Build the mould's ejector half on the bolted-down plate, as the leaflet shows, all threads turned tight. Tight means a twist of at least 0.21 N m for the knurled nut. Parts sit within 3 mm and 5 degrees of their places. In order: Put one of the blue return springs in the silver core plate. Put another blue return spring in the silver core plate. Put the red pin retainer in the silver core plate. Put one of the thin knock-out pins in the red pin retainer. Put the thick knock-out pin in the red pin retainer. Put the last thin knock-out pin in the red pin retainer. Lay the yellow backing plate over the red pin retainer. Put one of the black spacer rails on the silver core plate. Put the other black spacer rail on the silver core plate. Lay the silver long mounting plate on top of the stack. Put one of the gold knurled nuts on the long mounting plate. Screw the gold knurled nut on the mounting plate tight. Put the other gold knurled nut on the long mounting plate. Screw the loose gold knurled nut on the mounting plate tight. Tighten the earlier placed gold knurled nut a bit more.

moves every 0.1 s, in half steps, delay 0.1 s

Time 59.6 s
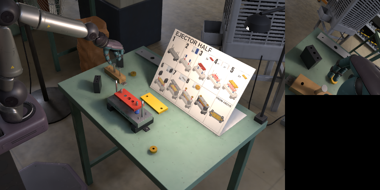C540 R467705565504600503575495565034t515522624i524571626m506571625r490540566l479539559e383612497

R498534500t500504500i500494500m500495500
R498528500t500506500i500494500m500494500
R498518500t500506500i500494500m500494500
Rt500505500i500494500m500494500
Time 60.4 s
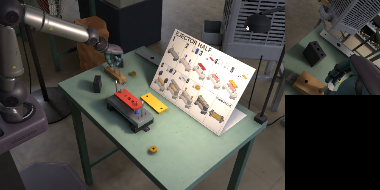C540 R467711565504600503575495565010t515533625i524557626m507558626r490540566l479539559e387613498

Rt501510497i499497498m499497498r500500497l500500498
Ri499499498
R500498498t501508498m500497499r500500497l501500497
Rt501505498r500500497
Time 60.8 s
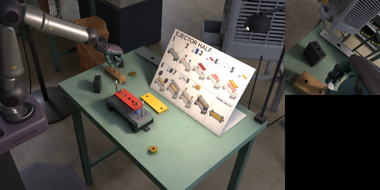C540 R467711565504600503575495565008t515534625i524556626m506558626r490540564l479539558e387613498

Rm500497498l500501498
R499494498r500501498l500501498
R499474498t500506499
R499450496
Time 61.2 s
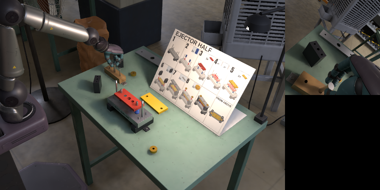C540 R467711565504600503575495565009t515533624i524556625m506558625r490540561l479540555e387613498

R501426494
R502412490500502500500
R505404479500506500500
R510406459500510500500r500501499
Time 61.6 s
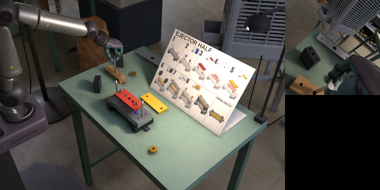C540 R467701565504600503576495565009t515533625i524556625m506558625r490541560l479540554e381612497

R517418428500518500500t500507498l500500499
R524436401500524500500t500508497i499497499m500496498r499501498l500501499
R531454380502530500500l500501499
R533468368502534500500t500507498l500501499
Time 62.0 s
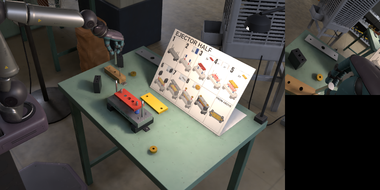C540 R470687555505600503581494558008t515534624i524556625m506558625r490542559l479540554e373611494

R535478362500536498500r500500499
R535480360500536498500
R535480360500536498500
R535480360500536500500
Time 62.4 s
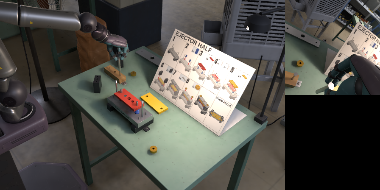C540 R476682533506600503591493541009t515534624i524556625m506558625r490542558l478541553e367611493

R535480360498536500500
R535484360499536498500
R533498368499534498500
R530514382500530498500
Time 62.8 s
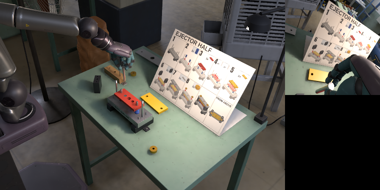C540 R482679511507600502597493522009t515534624i524556625m506558625r490542558l478541553e367611493

R522534415500522500500
R512546449
R503540478
hold
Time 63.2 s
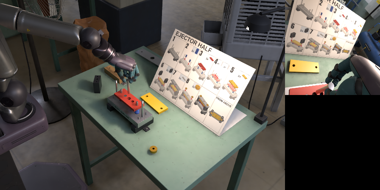C540 R487684495507600501599493508009t515534624i524556625m506558625r490542558l478541553e371611493

hold
hold
hold
hold
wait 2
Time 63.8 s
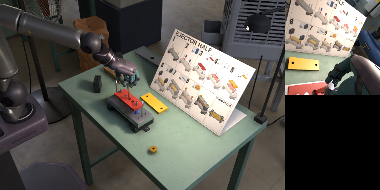C540 R487687494507600501599493507009t515534624i524556625m506558625r490542558l478541553e372611493

R500500500
hold
hold
R501502504497500503500
R501504506494500507500
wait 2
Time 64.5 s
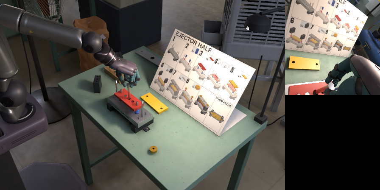C540 R487687495505600499600495508009t515534624i524556625m506558625r490542558l478541553e373611493

R500500500
hold
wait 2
R497500497
R497506497
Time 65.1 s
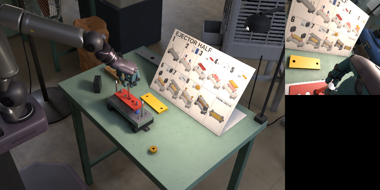C540 R487687495504600498600496508009t515534624i524556625m506558625r490542558l478541553e373611493

R497512497
R498514500
R500516500
hold
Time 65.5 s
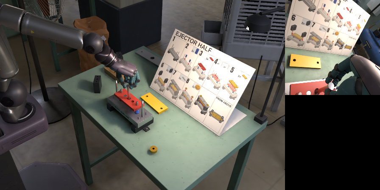C540 R487689495504600498600496508009t515534624i524556625m506558625r490542558l478541553e374611493

Rt499508498m500497499
hold
hold
R498514500
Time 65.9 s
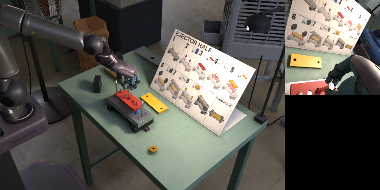C540 R487690495504600498600496508008t514534624i524556625m506559626r490542558l478541553e374611493

R498530500
R498540500
R498540500
R499534498
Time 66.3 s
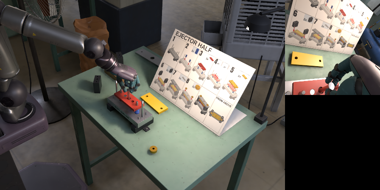C540 R487695495504600498600496508008t514534624i524556625m506559626r490542558l478541553e375611493

R499530498
R499530498
R500530500
R500526500t501506498m500495498
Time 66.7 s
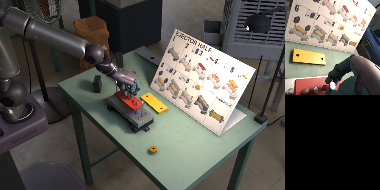C540 R487700495504600498600496508004t514537624i523555625m506558625r490542558l478541553e378611493

Rt501503499i500497499m500496498
R498506500
hold
Ri500499500m500497499
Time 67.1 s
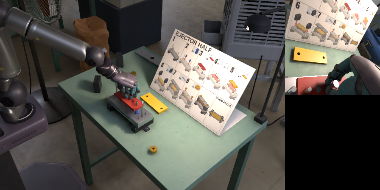C540 R487703495504600498600496508002t515538623i523553624m506556624r490542558l478541553e379611493

hold
R498500500
R498496500499500498500
R498496501497500495500
R496496501496500491500
R496498501496500491500
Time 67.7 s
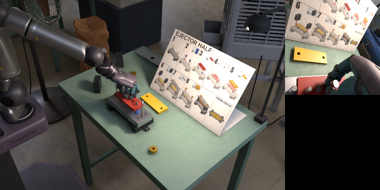C540 R487703495505600497600495508002t515538623i524553625m506556625r490542558l478541553e379611493

R496502499
R498504500
R500506500
hold
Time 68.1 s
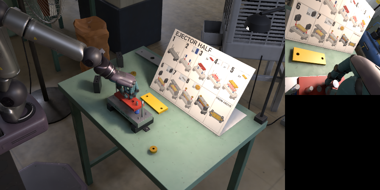C540 R486703495509599496599491508002t515538623i524553625m506556625r490542558l478541553e377611493

hold
Ri499498499
hold
R498504500
hold
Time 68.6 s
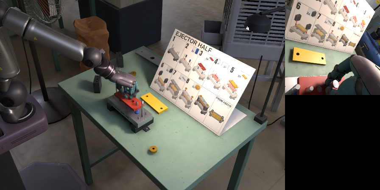C540 R487703495509599496599491508002t515537623i523552624m506556624r490542558l478541553e377611493

Rt501503500m500498500
Rt500501500i500499500m500499500
Rt500499500i500501500m500501500
Rt500496500i500503500m500503499
Rt500494500i500505500m500505499
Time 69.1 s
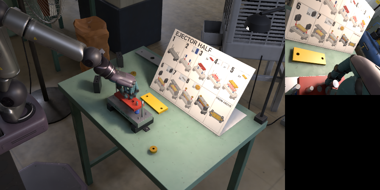C540 R486703495509599496599491508003t515538623i523553625m507557625r490542558l478541553e377611493

Rt500485501i501513500m500512500r500500502l501498502
Rt500482502i500514501m500511501l500498503
Rt501481502m500506501r500497504l500499502
R498504500t501484501r500497504l500500502
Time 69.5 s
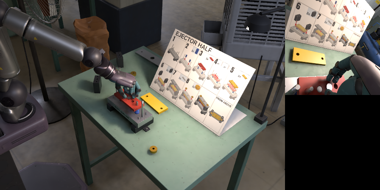C540 R487703495510599496599491508022t515530623i524565625m507569625r490542560l478540554e377611493

Rt501486501i500501500r500498503
Rt501486501r500500502l501500502
Rt501490501
Rr500501502l500500502
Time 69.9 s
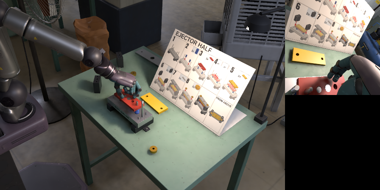C540 R487702495509599496599491508035t515519624i523569625m507570625r490539564l478540557e377611493

Rt501495501l500500502
Rt501496501
Rt501498501
Rt501499501r500500501
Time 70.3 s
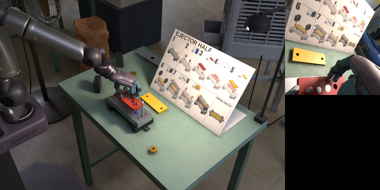C540 R487702495509599496599491508038t515517624i523569625m507570625r490540565l478540559e377611493

Rt501500501
Rt501501501
hold
Rt501502500
R498494500t501502500
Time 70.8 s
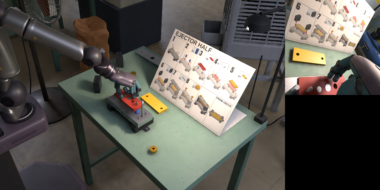C540 R487702495509600496599491508036t515518625i523569625m507570625r490540566l478540559e377611493

R500470500t501503500
R497442512500498498500t501503500
R495416532500492498500t500504499
R486422560500482500500t499503499
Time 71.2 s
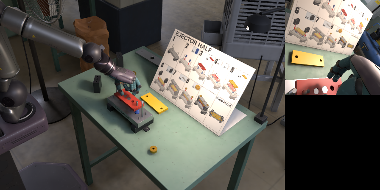C540 R486697496509599496599491508033t516521625i523569625m507570625r490540566l478540559e375611493

R482448592501472502500
R477480616501464502500
R475504630503460503500
R474518634503460503500
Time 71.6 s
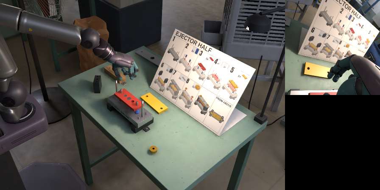C540 R483689511509600498597492524031t515524624i523569625m507570625r490540566l478540559e370611493

R474526636503460505500
R474528636503458505500
R474526636503458503500
R475532632503460503500
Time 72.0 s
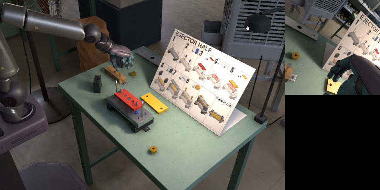C540 R479693534507600501589494546031t515524624i523569625m507570625r490540566l478540559e373611494

R476542628501462502500
R479554604501470502500
R486560569501480502500
R492552533
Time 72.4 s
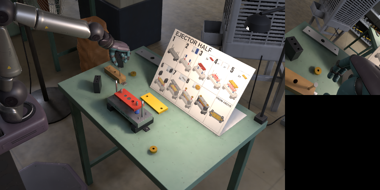C540 R475700554505600502578495563031t515524624i523569625m507570625r490540566l478540559e381612496

hold
hold
hold
R499500498
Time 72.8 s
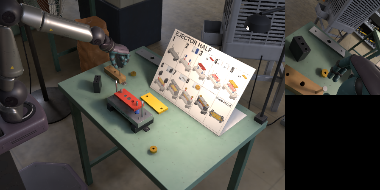C540 R474706557504600503576495565031t515524624i523569625m507570625r490540566l478540559e386612498

R499500498
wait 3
R499500498
R499500498500498500500
hold
hold
R499498498
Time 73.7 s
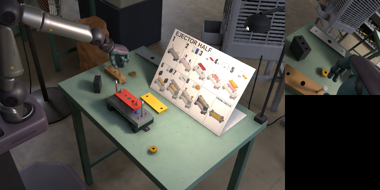C540 R474706557504600503576495565031t515524624i523569625m507570625r490540566l478540559e386613497

hold
R499500498t500504500i500496500m500495500
R499510498
R499520498t500504500i500496500m500495500
R498524500502500500500t500504500i500495500m500495500
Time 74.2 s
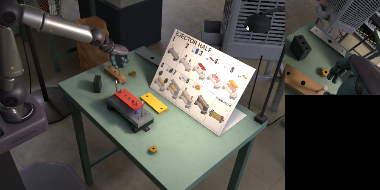C540 R474707556504600503575495565023t515527624i523566625m507565625r490540566l478540559e386613497

R498524500m500495500
R498516500t500503500i500495500m500494500
Rt500504500i500495500m500494500
Rt500504500i500495500m500494500
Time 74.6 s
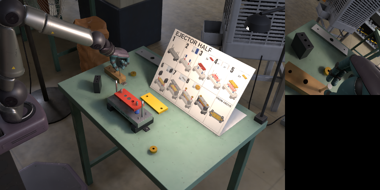C540 R474710557504600504575495565013t515531624i523560625m507559626r490540566l478540559e388613498

Rt500504500i500495500m500494500
Rt500504500i500495500m500494500
Rt500501500i500499500m500499500
Rt500505498i499498498m499498498r500500499
